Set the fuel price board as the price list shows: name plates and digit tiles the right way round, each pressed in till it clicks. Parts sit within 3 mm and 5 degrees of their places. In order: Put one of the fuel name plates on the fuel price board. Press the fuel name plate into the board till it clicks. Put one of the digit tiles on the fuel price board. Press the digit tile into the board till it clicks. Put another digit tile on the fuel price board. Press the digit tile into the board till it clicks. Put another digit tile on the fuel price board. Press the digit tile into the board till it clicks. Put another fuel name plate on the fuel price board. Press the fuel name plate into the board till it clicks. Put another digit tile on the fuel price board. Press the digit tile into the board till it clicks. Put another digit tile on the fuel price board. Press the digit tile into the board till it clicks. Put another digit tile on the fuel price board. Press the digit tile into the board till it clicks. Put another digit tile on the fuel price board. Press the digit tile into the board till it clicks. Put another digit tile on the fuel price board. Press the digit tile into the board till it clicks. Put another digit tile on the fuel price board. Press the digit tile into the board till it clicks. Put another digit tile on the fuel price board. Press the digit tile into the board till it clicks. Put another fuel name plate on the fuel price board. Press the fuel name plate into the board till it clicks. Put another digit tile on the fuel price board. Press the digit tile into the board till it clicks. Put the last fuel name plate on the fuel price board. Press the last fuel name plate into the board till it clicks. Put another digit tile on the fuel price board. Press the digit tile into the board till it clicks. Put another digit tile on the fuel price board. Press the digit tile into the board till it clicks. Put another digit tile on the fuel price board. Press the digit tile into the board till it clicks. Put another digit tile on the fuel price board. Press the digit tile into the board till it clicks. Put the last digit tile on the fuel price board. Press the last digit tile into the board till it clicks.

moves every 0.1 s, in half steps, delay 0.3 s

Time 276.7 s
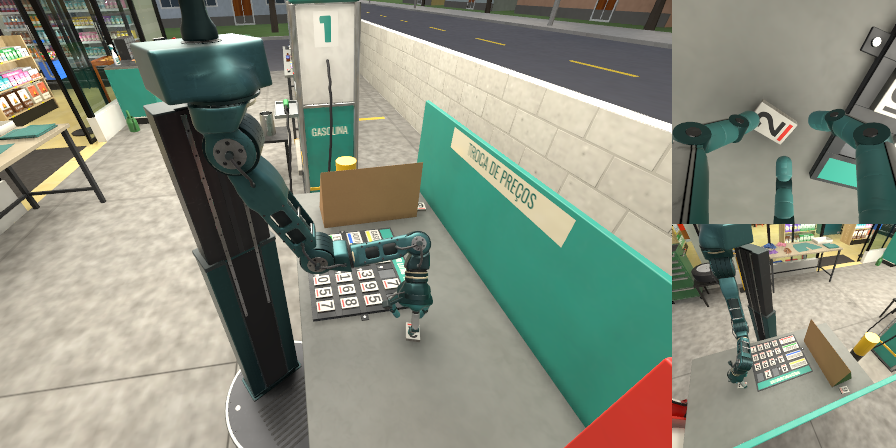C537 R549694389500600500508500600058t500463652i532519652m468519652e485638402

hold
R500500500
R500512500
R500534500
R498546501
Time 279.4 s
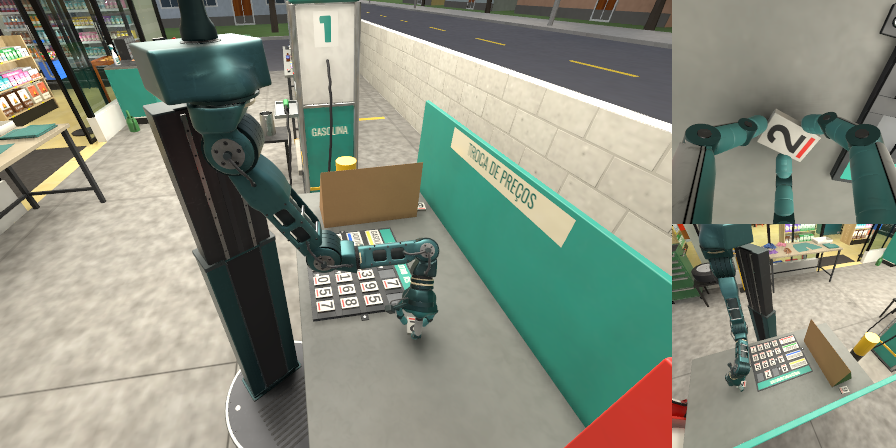C537 R551696386500600500515500599043t500472652i525515652m473516652e488636401

R499494516500486500500
R496490534500468500500
R493486556501450498500
R490486572502438499500
R488488586502426501500
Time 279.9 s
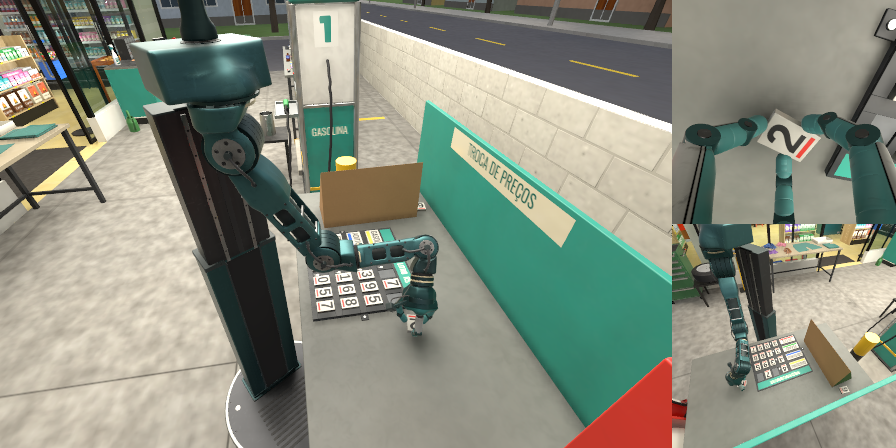C537 R551695388500600500509500600043t500472652i525515652m473516652e488636401

R485492591502418501500
R484494593502414501500
R484496593502414501500
R484498593500414500500
R484500593500416500500
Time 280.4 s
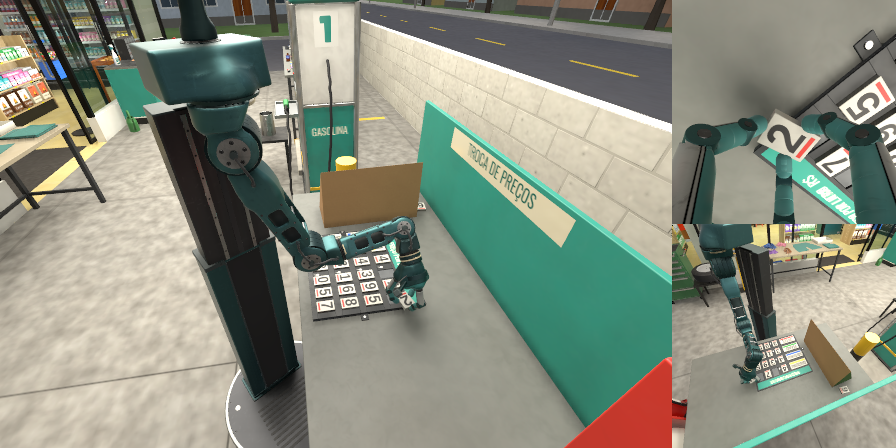C537 R548692408499600500450499587043t500472652i525515652m473516652e477640406

R483506591501416498500
R483510589502416499500
R482518580502424501500
R485522569502436501500
R489522551502454499500
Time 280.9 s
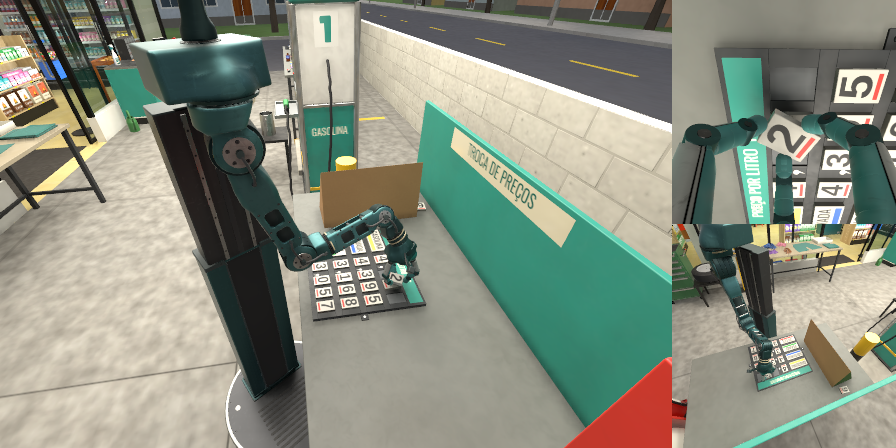C537 R544692432500600499404500528043t500472652i525515652m473516652e469643409

R492516533502470499500
R495508515502486501500
hold
hold
hold
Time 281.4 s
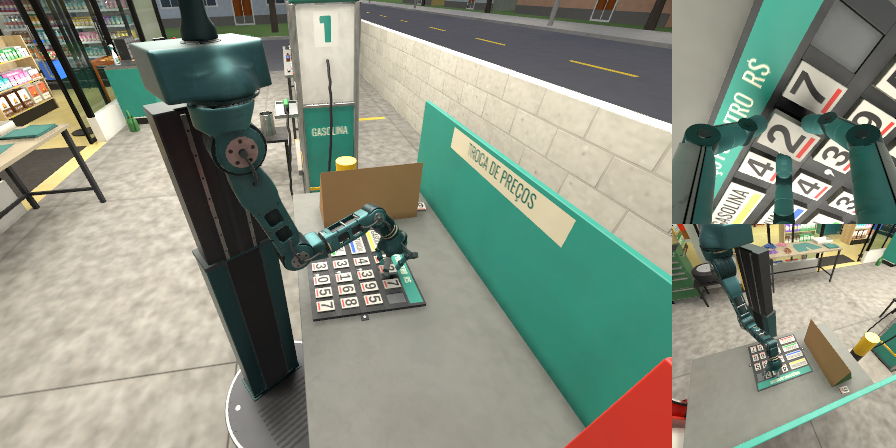C537 R541696446500600499401500484043t500472652i525515652m473516652e467643410

R500510500
R500518500
R500518500
R501512498t500504499i495498499m505498499
Rt500501500i498499500m502499500
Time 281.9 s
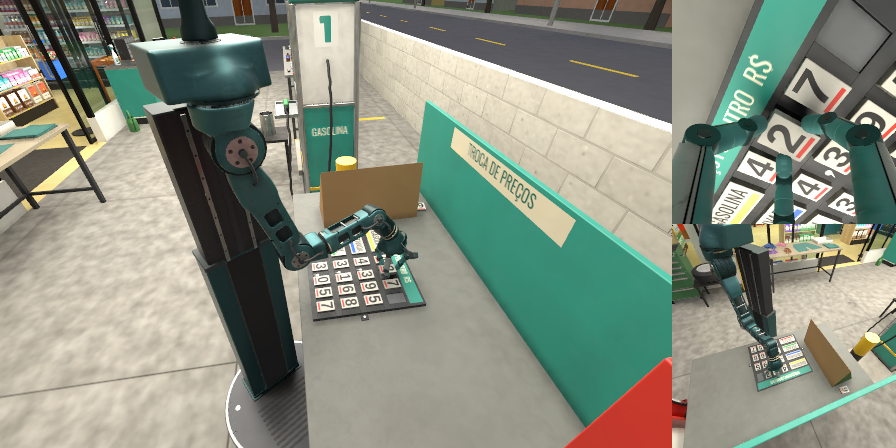C537 R541698446500600500401500484043t500472652i525515652m473516652e467643410

Rt500499500i501500500m499500500
R500500500t500499500i501501500m499501500
Rt500498500i502501500m498501500
Rt500497500i502501500
Rt500497500i504502500m498501500
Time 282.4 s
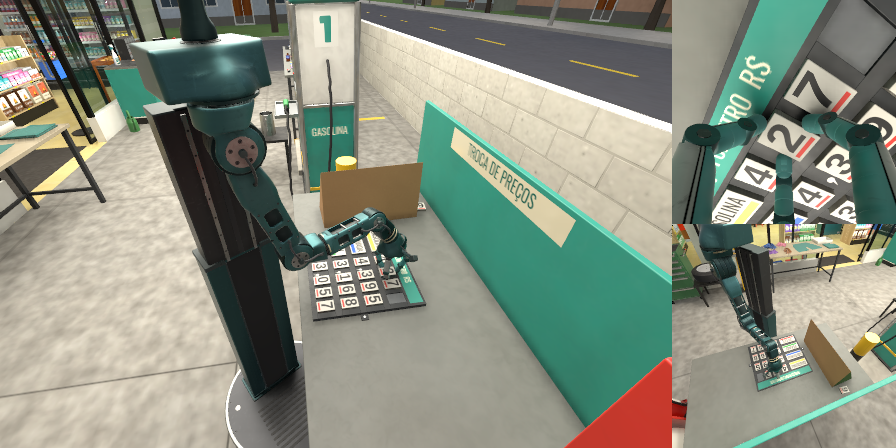C537 R541700446500600500401500484045t500471653i526515652m472516653e467643410

hold
Ri504503500m500500499
hold
R500498500i505503501m501499500
R500486500i505503501
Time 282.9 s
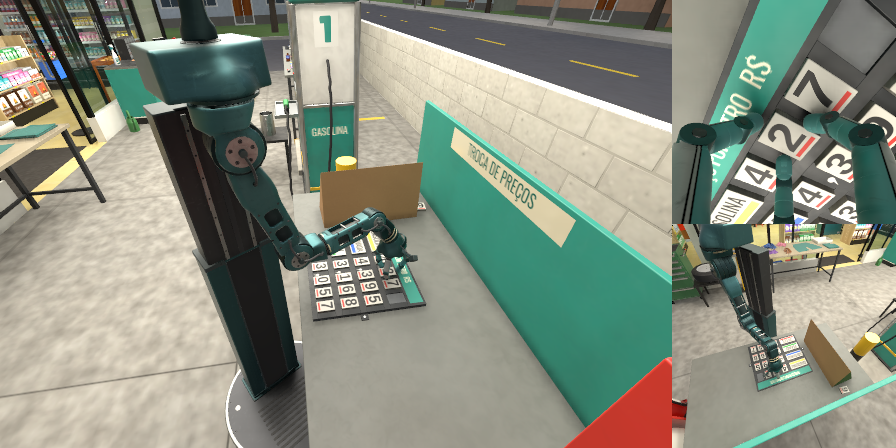C537 R541700446500600500401500484050t500467653i528516651m470517652e467643410

R499476498t500503500i501501501m501499501
R497480497t500509500i494496501m506497500
R496492499t500512500i490494500m510494500
R496500501t500506500i489494500m511494500
R495500503t500505500i495497500m505497500
R496502501i495497500m504498500
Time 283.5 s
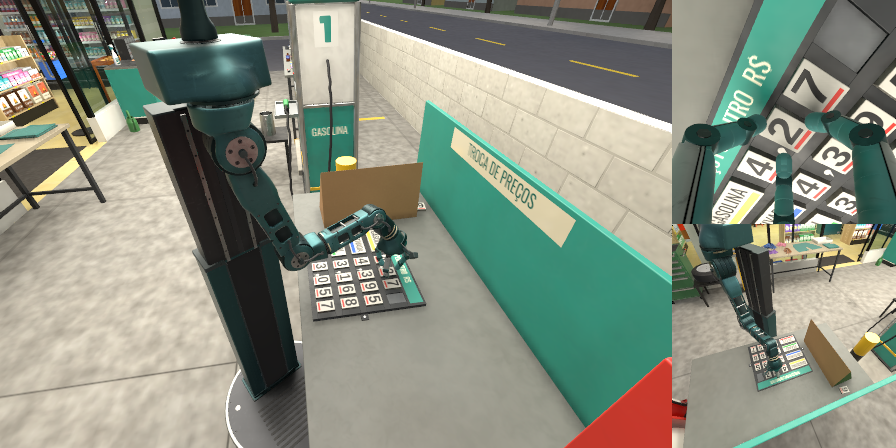C537 R541697446500600500401500484043t500473653i527516653m473515653e466643410

Rt500504498i496498498m504498498
Rt500501500i498499500m502499500
R500502500
R500508500t500499501
R500514500
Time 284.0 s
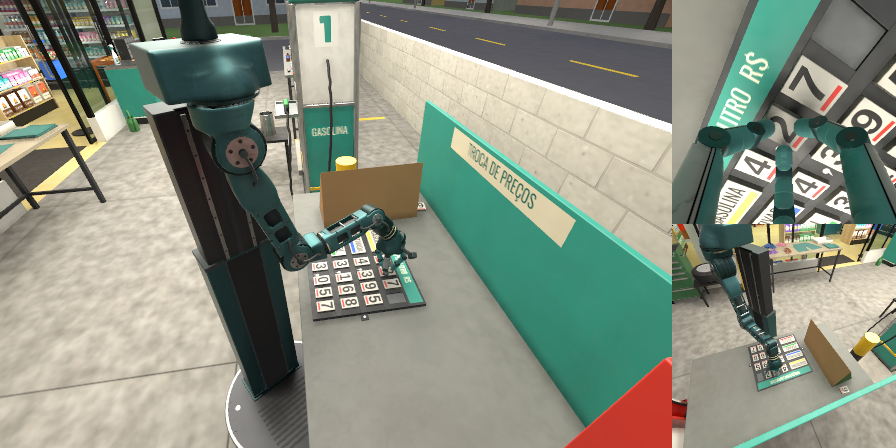C537 R540697446500600500401500484023t500481652i517510652m483510652e466643410

R500524500
R500534500
R498536499t500499500
hold
hold
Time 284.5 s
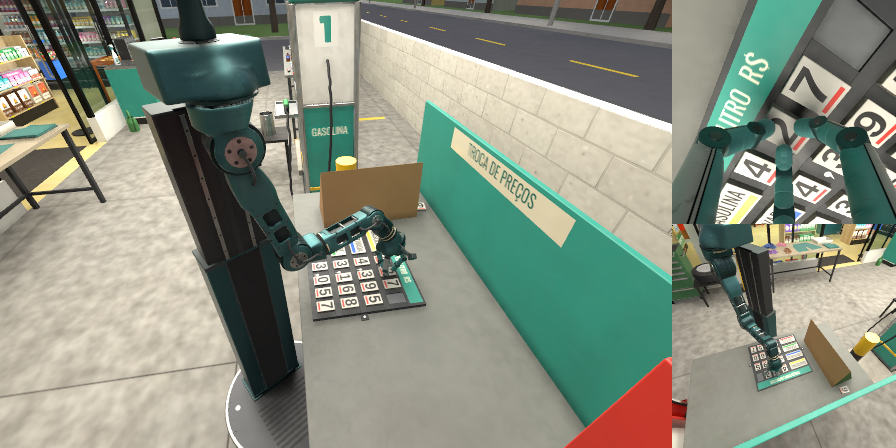C537 R540698446501600500401501484023t500481652i518510652m483510652e466643410

hold
R500506500t500501500i498499500m502499500
R499482502501502502500t500493501i505503501m495503501
R500470513508518507500t500480501i517510501m482510501
R497464524520536510500t500472501i524514501m475514501
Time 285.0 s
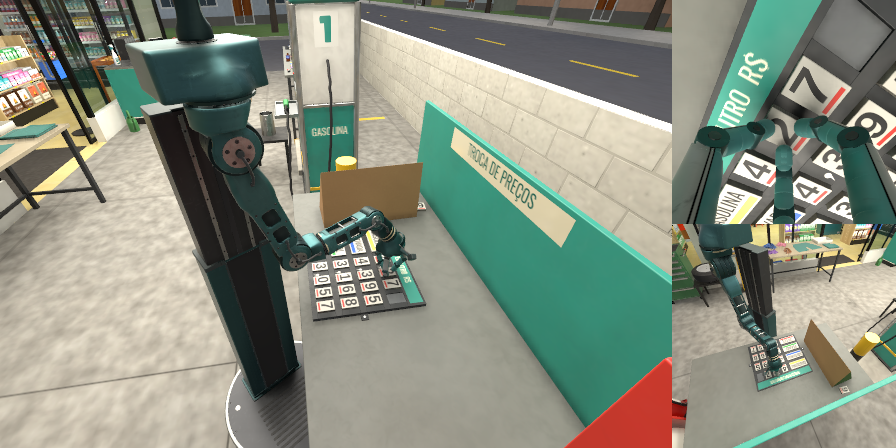C537 R540698446501600500401501484023t500480652i518510652m483510652e466643410

R493464536531556516500t500478500i520512500m479512500
R493460542538570518500
R497462545542576521500t500496499
R499464546543576524500
R499466544543576524500
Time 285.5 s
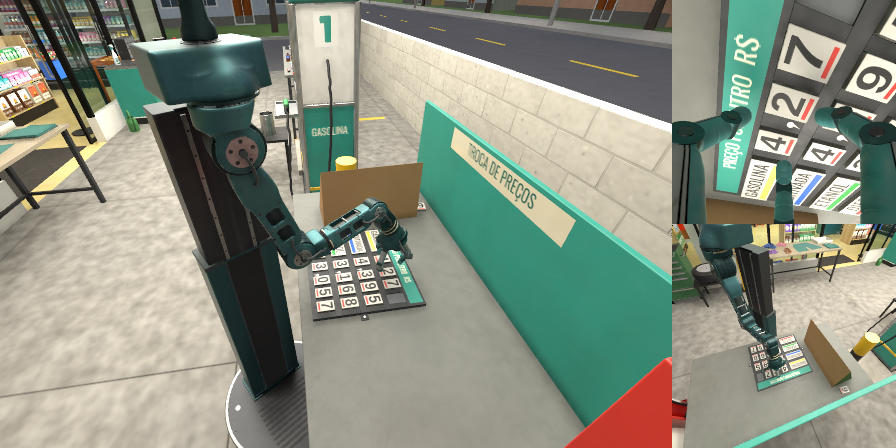C537 R539691452494598517401492513077t500452653i540523653m460523653e468643411

R495466543543574524500
R492468541542574525500
R490466541542574527500
R492466541541574529500
R493464544541574531500
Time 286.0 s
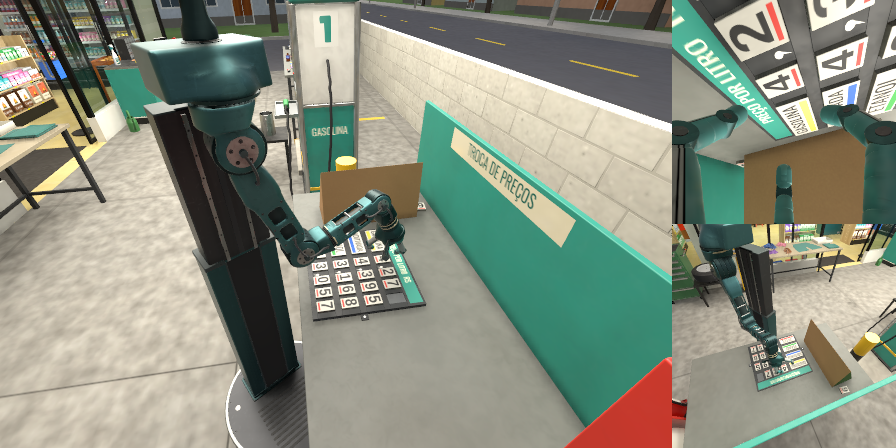C537 R539681464501583555432460562084t500450652i543525653m457525653e470642412

R494464546540574533500
R494460548538576533500
R492458548538574534500
R489454549537574536500
R492452548536572538500
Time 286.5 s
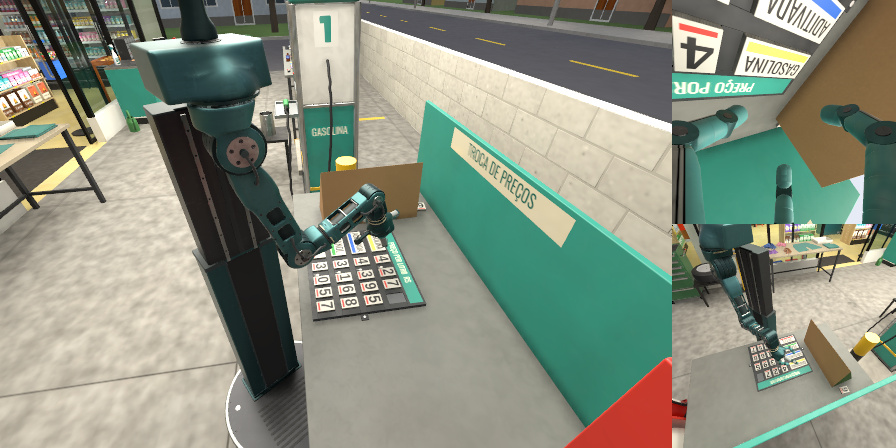C537 R537672476525563573493426566084t500450652i543525653m457525653e468643412

R494452548536570538500
R494450548536570540500
R494450548535568544500
R492446546534568546500
R494446546533568548500
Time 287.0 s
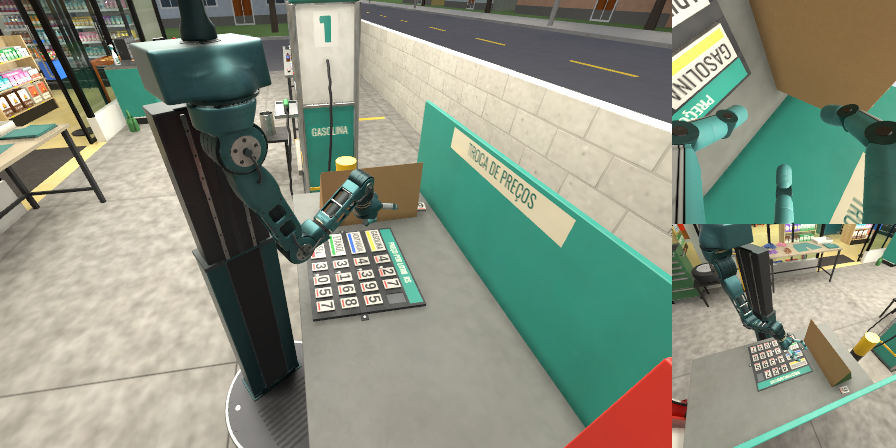C537 R536660488553553566551418525084t500450652i543525653m457525653e468642416

R494446546532566552500
R494450546531564556500
R492452546531562557500
R492456548528560559500
R492464548526558560500
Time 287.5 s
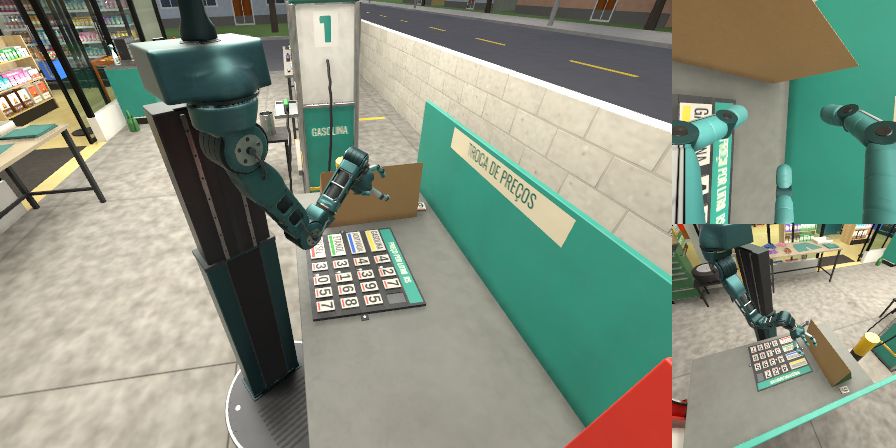C537 R534646500563562546577448464084t500450652i543525653m457525653e473638426

R492470548522554557500
R491480543516546549500
R495486538513538540500
R495494536510534535500
R495496538508534534500
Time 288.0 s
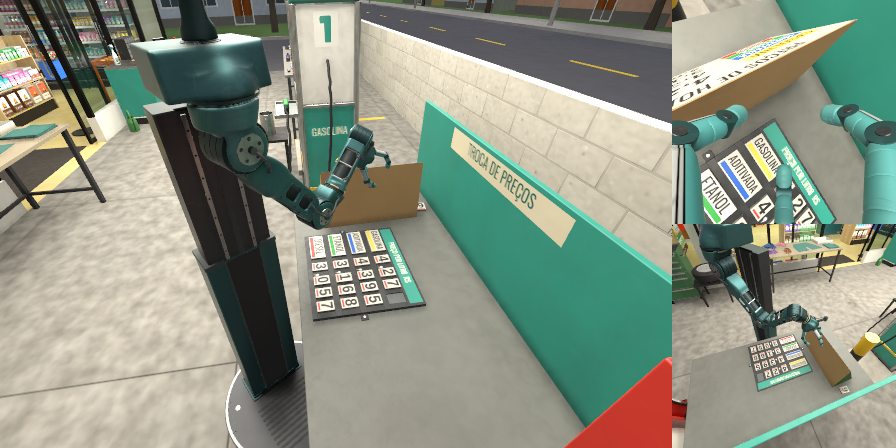C537 R532637512547582533561498421084t500450652i543525653m457525653e480629437

R493500542505534533500
R493500544503534530500
R493502538503528524500
R494500527503520518500
R496500513
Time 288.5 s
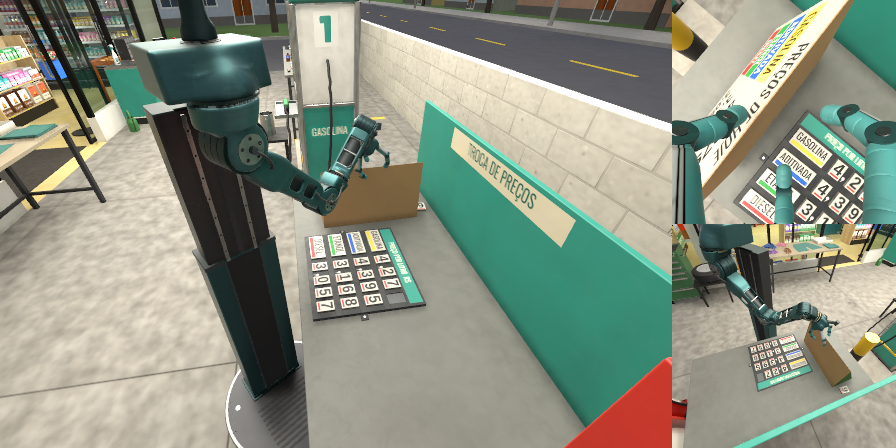C537 R530636522529592527530518406084t500450652i543525653m457525653e484623445

R499500504501504502500
hold
hold
R501518504
R503538509
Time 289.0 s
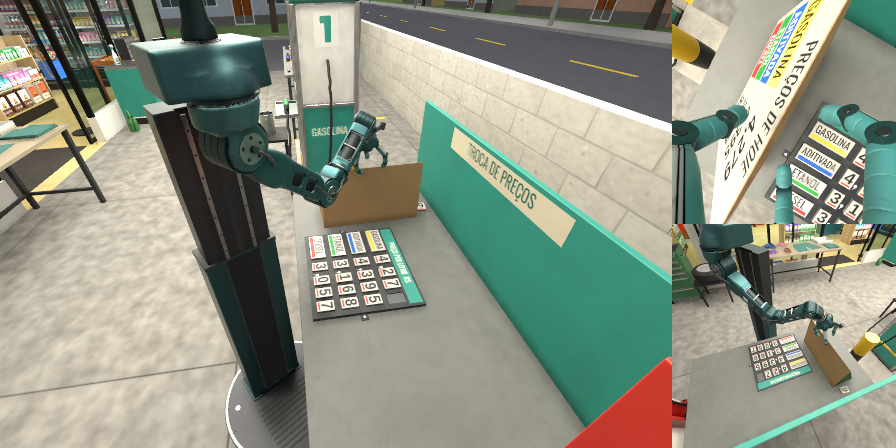C537 R529637527522594525516522404084t500450652i543525653m457525653e485619449

R508554515
R512556516
R510550514
R508538509
R505520506
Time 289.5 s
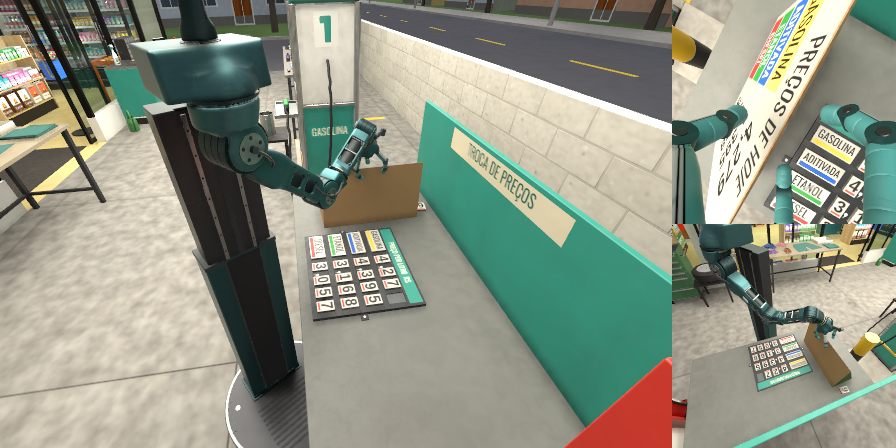C537 R530645529522594525516522404084t500450652i543525653m457525653e484620449

hold
hold
Rt500503500i498499500m502499500
Rt500508500i493496500m507496500
Rt500512500i490494500m510494500
Rt500512500i490494500m510494500
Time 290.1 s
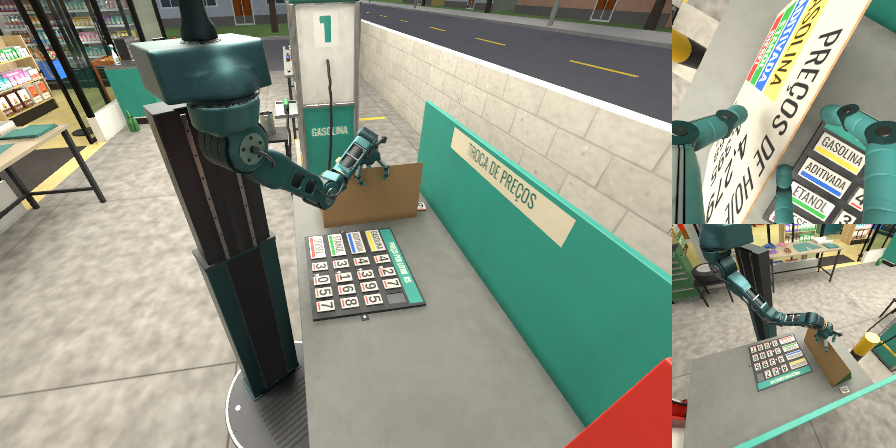C537 R531651531522594525516522404084t500450652i543525653m457525653e484620449

Rt500512500i489494500m511494500
Rt500512500i489494500m511494500
Rt500512500i489494500m511494500
Rt500512500i489494500m511494500
Rt500501499i495497499m507496499
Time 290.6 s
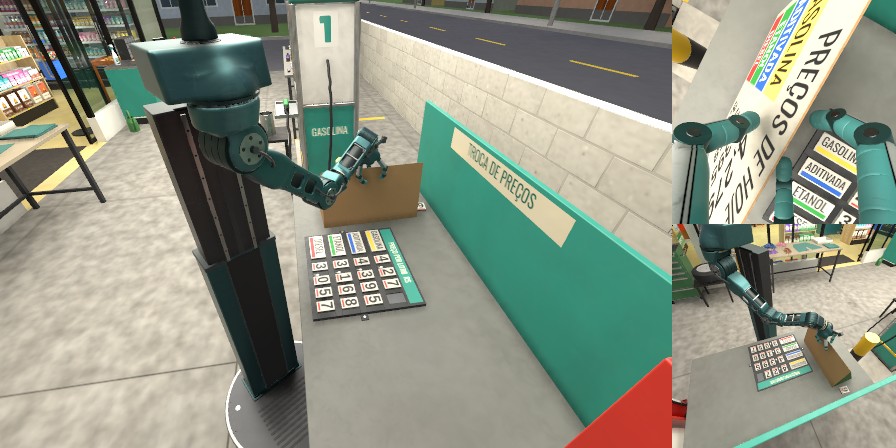C537 R531651531522594525516522404055t500465652i532518653m468518653e484620449

Rt500505497i497498497m508496496
R502502501t500509495i493496495m513493493
Rt500513495i491495495m514492493
hold
hold
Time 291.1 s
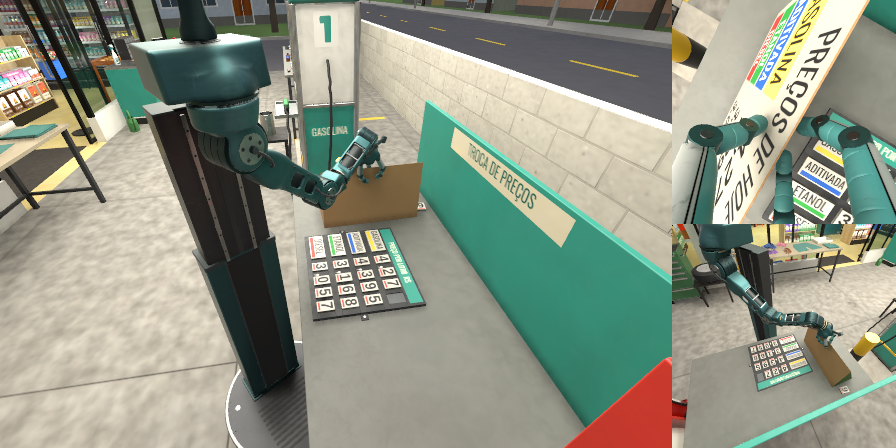C537 R531651531522594525517522404036t500472653i519511652m475514654e484620449

R499500502502498501500m511494495
R499500504502496501500i495497497
R498500506500494500500
R496500505500492500500m508495496
R494500506500490500500
R493500508500488500500i495496498m506496498
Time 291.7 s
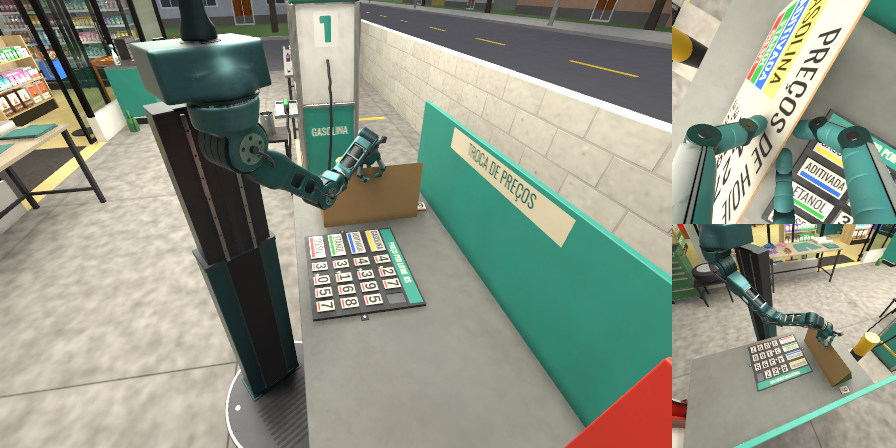C537 R531651531521594526518522404031t500472653i516509649m479512651e484620449

R493500508500486500500i496496498m505496498
R493500508502484501500i496495498m504497499
R493500508502484501500i496495498m503497499
R493500508500484500500m507496497
R495500509501486498500
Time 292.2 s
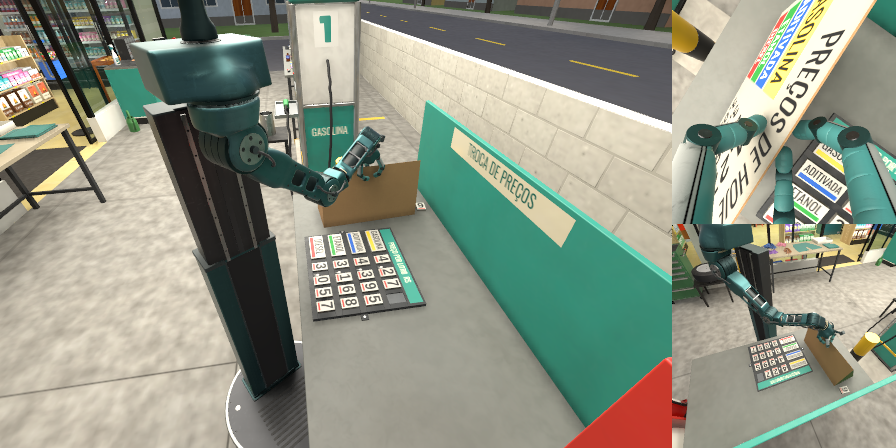C537 R530651533519594527526522406029t500471653i516509649m482510650e485618450

R496500507500488500500
R496500505500492500500
R497500503500494500500
hold
hold
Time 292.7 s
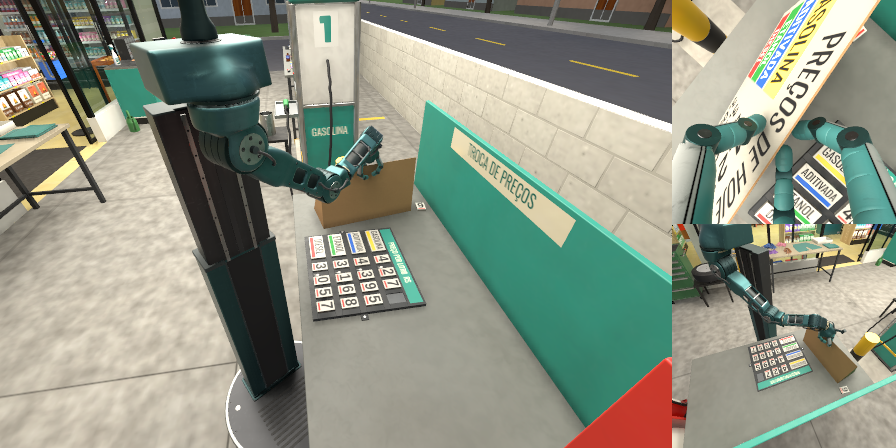C537 R529651535516594530537522410027t500471653i515509649m484509650e487616451

hold
Rt500511496i498499499m502499499
Rt500499499i510506502m490506502
Rt500485499i523513503m477513503
R500502500500498500500t500480499i527516503m474515503
Rt500482500m481511501
Rt500492500
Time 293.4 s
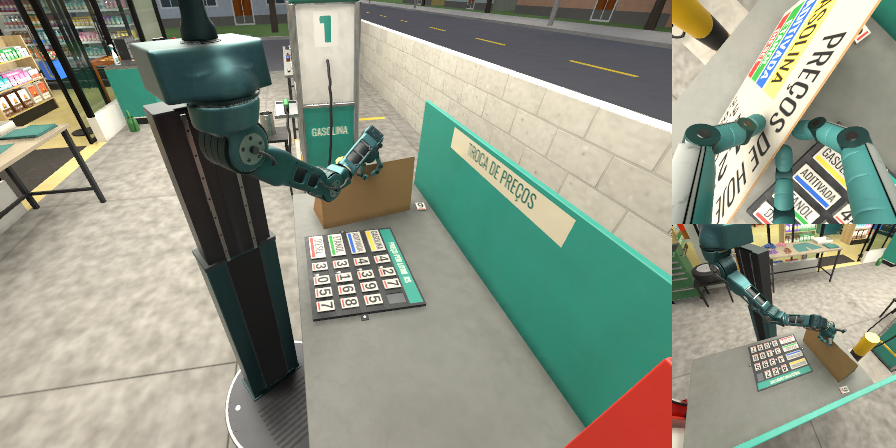C537 R528651536515594530539522411029t500470653i516510649m483510650e487615452

Rt500498500
hold
R497488497
R495472490
R492454485
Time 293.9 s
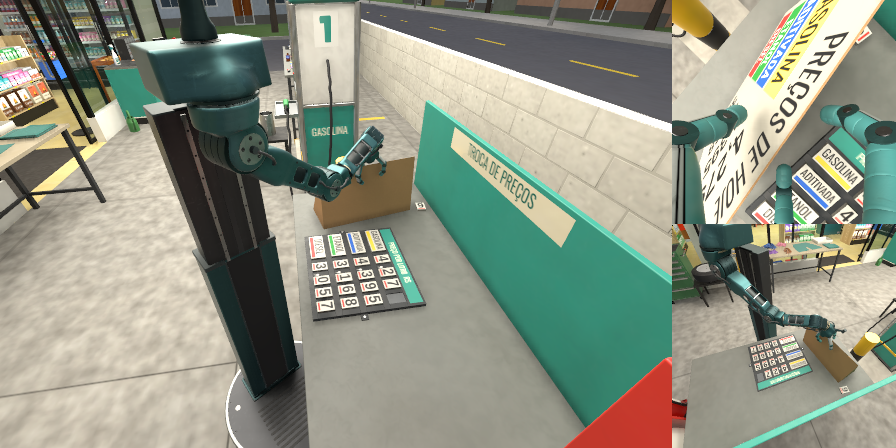C537 R529651536515594530540522411083t500450652i543525652m457525652e487615452

R491444481
R491444481
R494454486
R496470493
hold
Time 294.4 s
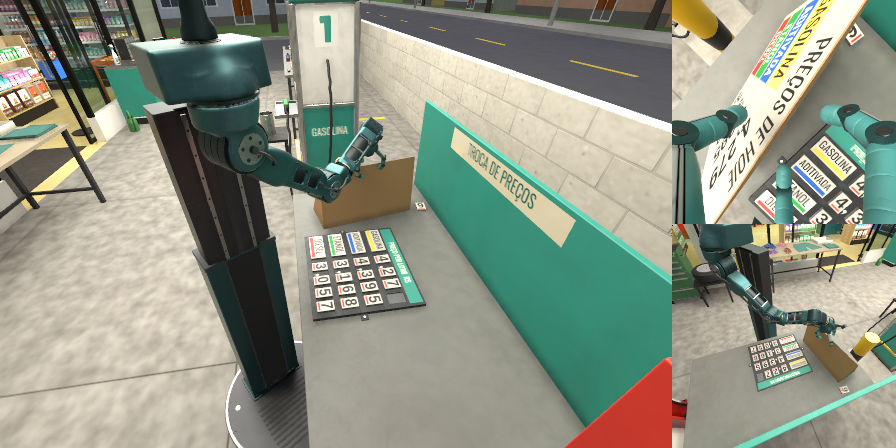C537 R527642533515594530540522411084t500450652i543525652m457525652e487615451

R498498499
hold
hold
R499502489499496496500t500505500i496498500m504498500
R499504477499488489500
R498508451500476479500t500505500i496498500m504498500
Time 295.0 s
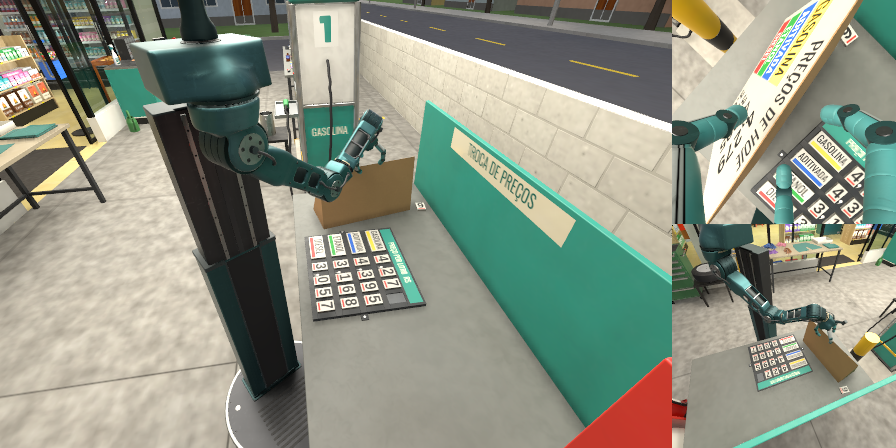C537 R526637531515594530540522411084t500450652i543525652m457525652e488615451

R497514428499464470500t500505500i496498500m504498500
R494530402495454455500t500505500i496498500m504498500
R493542387490446443500t500505500i496498500m504498500
R493552381486444435500t500505500i496498500m504498500
R491558384483442434500t500505500i496498500m504498500
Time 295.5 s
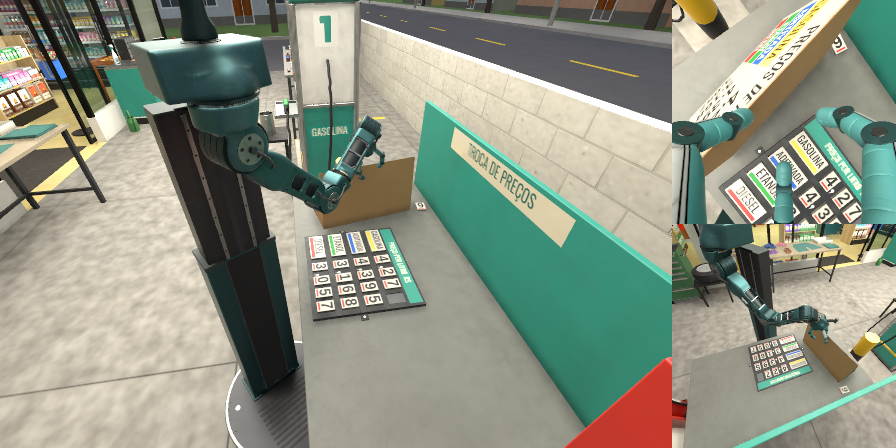C537 R526639520525591533559513420071t500457652i539522652m462522652e486621445

R493564387479444437500t500505500i496497500m504498500
R493564387477444439500t500505500i496497500m504498500
R495562388475444444500t500505500i496497500m504498500
R495560388473444450500t500505500i496497500m504498500
R495556392472446456500t500505500i496498500m504498500
